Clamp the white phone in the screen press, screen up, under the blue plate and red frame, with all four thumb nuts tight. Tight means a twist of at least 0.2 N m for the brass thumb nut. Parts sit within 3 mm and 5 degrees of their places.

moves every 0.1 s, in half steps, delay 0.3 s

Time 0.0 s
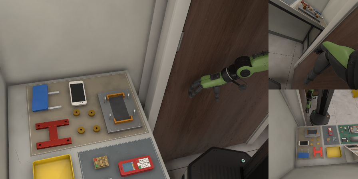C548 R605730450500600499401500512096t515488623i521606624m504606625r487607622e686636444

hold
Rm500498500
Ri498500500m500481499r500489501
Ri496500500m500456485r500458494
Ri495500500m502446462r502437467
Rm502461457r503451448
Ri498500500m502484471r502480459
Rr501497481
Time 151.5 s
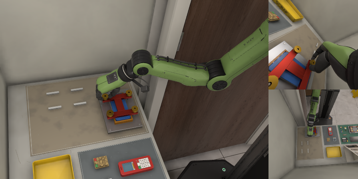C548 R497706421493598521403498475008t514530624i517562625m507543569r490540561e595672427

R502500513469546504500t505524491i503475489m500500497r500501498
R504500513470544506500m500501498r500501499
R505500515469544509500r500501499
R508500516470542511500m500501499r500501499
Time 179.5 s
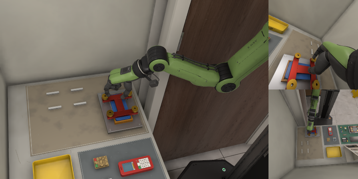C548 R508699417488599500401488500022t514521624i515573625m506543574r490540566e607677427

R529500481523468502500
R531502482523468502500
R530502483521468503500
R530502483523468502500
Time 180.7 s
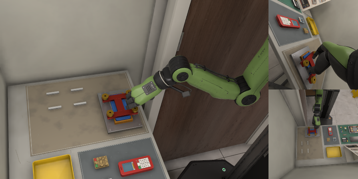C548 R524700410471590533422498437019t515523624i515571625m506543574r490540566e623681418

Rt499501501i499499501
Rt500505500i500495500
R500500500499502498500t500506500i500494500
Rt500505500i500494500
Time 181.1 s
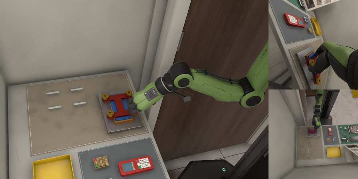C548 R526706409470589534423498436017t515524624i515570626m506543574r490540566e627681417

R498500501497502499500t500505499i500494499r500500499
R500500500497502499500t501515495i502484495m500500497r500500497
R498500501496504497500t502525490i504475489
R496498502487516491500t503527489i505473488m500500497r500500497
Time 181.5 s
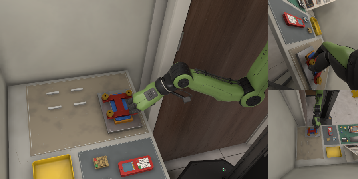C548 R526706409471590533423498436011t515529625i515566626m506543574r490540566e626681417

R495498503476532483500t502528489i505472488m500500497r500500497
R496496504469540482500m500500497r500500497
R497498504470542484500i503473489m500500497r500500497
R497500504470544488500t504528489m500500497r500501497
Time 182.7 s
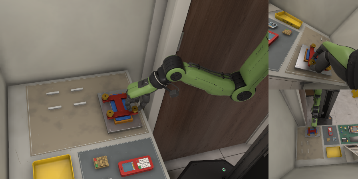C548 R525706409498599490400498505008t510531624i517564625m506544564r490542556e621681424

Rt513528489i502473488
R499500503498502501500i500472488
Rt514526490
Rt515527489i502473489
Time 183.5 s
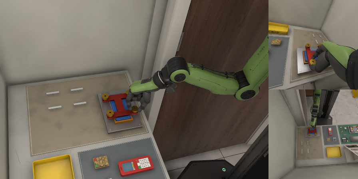C548 R525706409490596474404498528008t511532624i517564626m506545563r490543555e624681425

R499496498521476496500t498499500i501501500
R497494495539448494500t499498500i501502500
R496496493549434496500t500497500i501503500
R498498492549432500500t501492500i500505500m500499503r500499503
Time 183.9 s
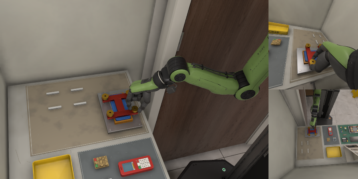C548 R526706409491597476403498525010t512530624i516566626m506545562r490543555e623681425

R503498492546432508500t502494500i499504500m500499507r500498506
R506500490547432514500t502496500i498501500m500498507r500497506
R508502494549434523500t502499500m500500506r500499506
R508504494545440527500t501501500m500500505r500500505
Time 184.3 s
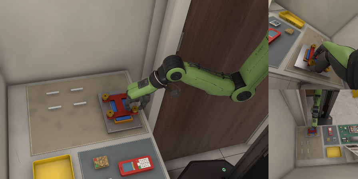C548 R525705409496600508402498478017t512525624i517570626m506544564r490542557e619680421

R506504495529464519500t501501500m500500502
R503504496t501504500i500494499m500500503r500500502
Rt501505500i500493499
R498502501499502498500i500494500
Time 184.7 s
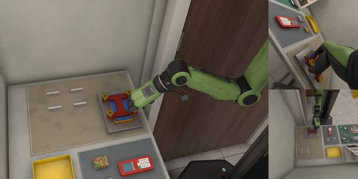C548 R526705409475592531420498441019t514523624i515571626m506543572r490540564e625681418

Rt500504500i500496500m500501500
R500500500499502498500t500504500i500501500
R500500500497502499500t500499500i500498499
R498500501496506497500t501509498i502487497m500500499r500500499
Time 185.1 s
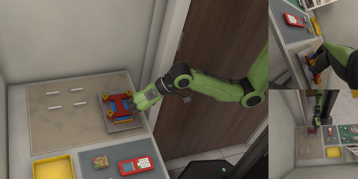C548 R526706409470589533423498436012t515528624i515566625m506543574r490540566e626681417

R496500502486518489500t502520493i504477492m500500497r500500497
R495498503476532483500t503527489i505471488
R496498504471540481500m500500497r500500497
R496498506470542484500t505527490m500500497r500500497
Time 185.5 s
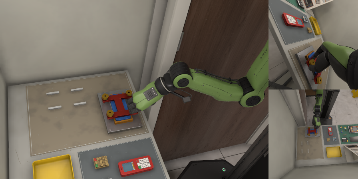C548 R526706409473591532421498439009t515529624i516564625m507544573r490540566e624681418

R499498507470544488500m500500497r500500497
R499498507469546491500t509528490i504474489m500500497r500500497
R500498509470546493500
R501500511471546495500t513528489m500500497r500501497
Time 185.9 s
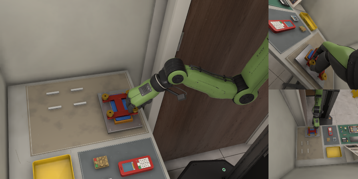C548 R525706409492598516407498464008t511529624i516562625m507544569r490540561e619680420

R500500513470546499500
R502500517470546502500t505526490m500500497r500501498
R504502516469544504500
R504502518471542505500m500501498r500501499
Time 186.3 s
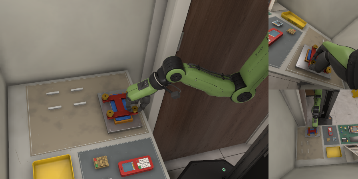C548 R525705408498600498400498492006t515531624i516562625m507544567r490541558e619680422

R505502515481528503500
Rt499521491i504475489r500501499
R508500516500502500500
hold
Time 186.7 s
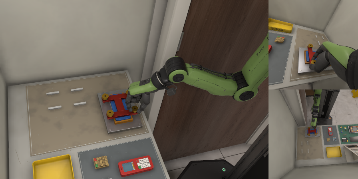C548 R525706408491596475403498526001t521536623i516560625m507545563r490542556e623681425

Rt497515494i501482492
Rt498505498i499494498
Rt499499500i499501500
Rt498498500i499502500
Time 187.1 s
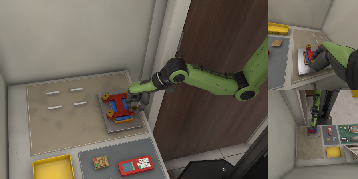C548 R525706408491596474404498528000t522537623i519558625m507545563r490543555e623681425

R506500508t498498500i499502499
Rt497498500i499501499
Rt494493500i499505499m500499505r500498505
Rt491491501i497506500m500499506r500499505
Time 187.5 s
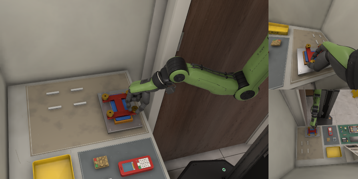C548 R525706409491596474404498528006t524533623i519564626m507545563r490543555e624681425

R500500500t491491500i497506500m500500506r500499505
Rt496496500i498502500m499500506r500499506
R499500498t499500500m499500505
hold
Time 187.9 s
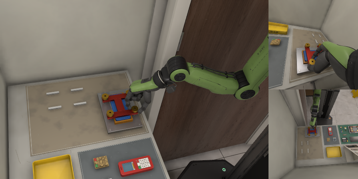C548 R526706410491596474404498528018t517524624i517570625m507544568r490541560e624681426

R499498498503498501500m500500502
R499496498517478498500r500500501
R497494495535456494500
R498496492542444495500
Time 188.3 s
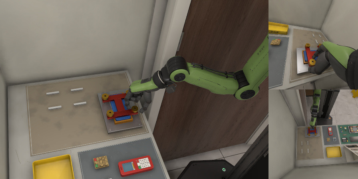C548 R525706410491596474404498528020t514523624i515572625m506544573r490540565e624681426

R498498492542440499500
R501500493540440505500
R503500492540440509500
R505500493540442514500
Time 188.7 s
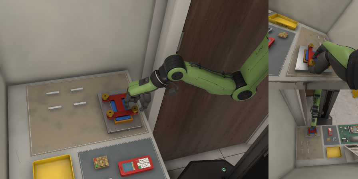C548 R525705409498600496400498496020t515523624i515572625m506544574r490540566e619680422

R505502493538448517500i500499500
R504504496523466511500t501505499i500496499m500500499r500500499
R502504499t501502500i500498500m500500501r500499500
R500504500500500500500t500503501i499497501m500500501r500500501
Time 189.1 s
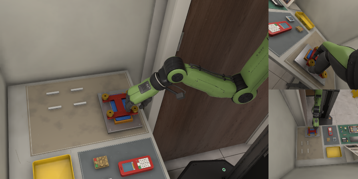C548 R525705409486597522411498455020t515523624i515572625m506544574r490540566e622681419

Rt500502501m500500501r500500501
R500500500496504500500t500503500i500496500
R499500503496506502500t500505500i500494500
R499500503496506502500t500505500i501494500
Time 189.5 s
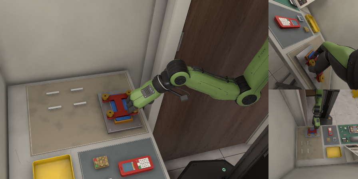C548 R526706409481594527415498447015t515526624i515569626m506543575r490540566e623681418

R499500503496506500500t500499500i500497500
R497500504486518494500t501509497i502489496m500500498r500500498
R496500504476532487500t502520493i503479492m500500497r500500497
R496500506470540488500t503528489i505473488m500500497r500500497
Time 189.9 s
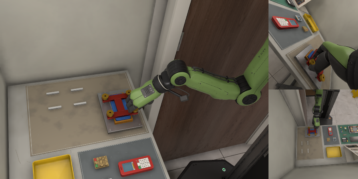C548 R526706409481595526414496449010t515529625i515566626m506543575r490540566e623681419

R499498507469544491500i504474489m500500497r500500497
R499498507470544493500m500500497r500500497
R500500509469544495500t507527490m500500497r500500497
R502500508468544498500t508526490m500500497r500500497
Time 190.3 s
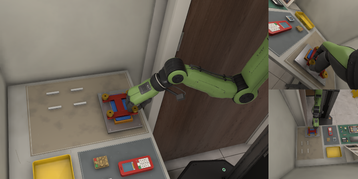C548 R525706409491599514405496468008t513530624i515563625m506544572r490540564e621681421

R503500505469544500500
R504500507468544503500t511526490m500500497r500501497
R504500509470540506500t514525490m500500497
R504500507480526505500
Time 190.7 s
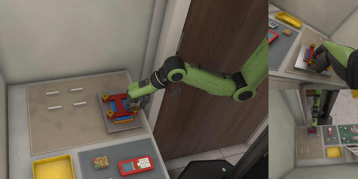C548 R525706410496600493400496500007t510532623i520563625m506544568r490540560e621681423

Rt517525490i499473488m500501498r500501499
hold
Rt509524490m500501498r500501499
Rt506518494i502480493m500500499
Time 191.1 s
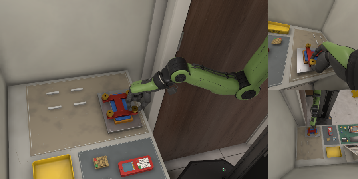C548 R526706409489596475404496526006t509533623i521564626m506544565r490541557e625681426

R503498510499502498500t501507498i501493498m500500501
R502498508502500495500t499500500i501501500r500499501
R499496503521476492500t498498500i500502500
R498492496540448491500t499497500i501502500
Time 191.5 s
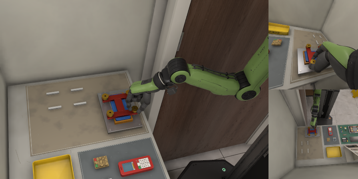C548 R525706409489596474404496527007t518532623i517563625m506545563r490542556e625681425

R498494492549432496500t499497500i500502500
R500496491550430502500t499494500i499504499m500499504r500499504
R502500490549430509500i498503499m500499507r500499505
R504502489547432514500i498501500m500499507r500499506
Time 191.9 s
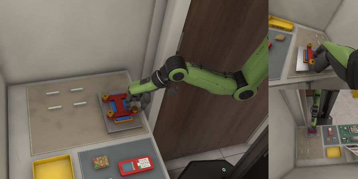C548 R526705410496599486401498510012t517529624i518568626m506545564r490541557e621681424

R507504492546434522500t499498500i498500500m500500505r500500505
R508502494545442527500m500500504r500500504
R507504496529464519500t499504500i499498500m500500502r500500502
Rt499502500r500500501
